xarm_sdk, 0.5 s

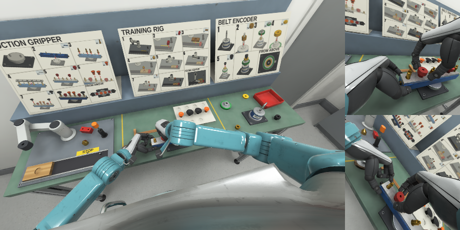R 367 -47 84, 0 0 -100, 95 30 0, 31, tips 14 24 124, 22 70 126, 4 70 125. L 367 4 45, 0 -79 -62, -100 -1 0, 17, tips 15 -25 124, 14 -69 125, 6 -45 63. Base. Head -14 54. Camera 106 -18 616, 56 -14 -81, -25 -97 0
right.set_servo_cartesian([367.1, -47.0, 83.7, 180.0, 0.3, 107.3])
right.set_gripper_position(278)
right.move_thumb(14.4, 23.6, 124.4)
right.move_index(21.5, 69.8, 125.6)
right.move_middle(4.2, 70.2, 125.5)
left.set_servo_cartesian([367.3, 4.0, 45.2, 179.7, -51.9, -89.4])
left.set_gripper_position(148)
left.move_thumb(14.9, -25.4, 123.8)
left.move_index(14.4, -69.4, 125.2)
left.move_middle(6.4, -44.8, 62.7)
base.move(0.0, 0.0, 0.0)
head.move(-14.3, 54.4)

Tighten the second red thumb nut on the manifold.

right.set_servo_cartesian([366.7, -44.0, 83.0, 179.9, 0.2, 108.4])
right.set_gripper_position(199)
right.move_thumb(15.5, 28.8, 124.4)
right.move_index(21.4, 63.6, 125.6)
right.move_middle(4.3, 65.2, 125.5)
left.set_servo_cartesian([367.0, 4.2, 45.1, 179.6, -52.0, -89.4])
left.set_gripper_position(11)
left.move_thumb(18.5, -60.5, 109.8)
left.move_index(21.0, -33.1, 109.4)
left.move_middle(6.4, -44.9, 62.7)
base.move(0.1, 0.0, 0.0)
